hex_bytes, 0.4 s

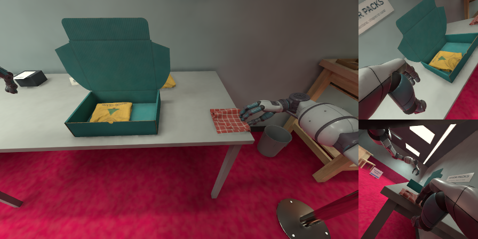R 354 493 541, -67 74 -3, -74 -67 -4, 40, tips 21 28 153, 30 89 155, 7 88 155. L -619 253 409, -1 100 1, -34 1 -94, 59, tips 21 -18 153, 30 -98 155, 6 -98 155. Base. Head -5 42. Camera 492, 0 67 74, 100 0 0

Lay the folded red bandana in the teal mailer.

80484F7CF80E8247FCB447FD8077FF7F17F88027F48008068008008008008008007F6800800800800800800800800800800800800800800
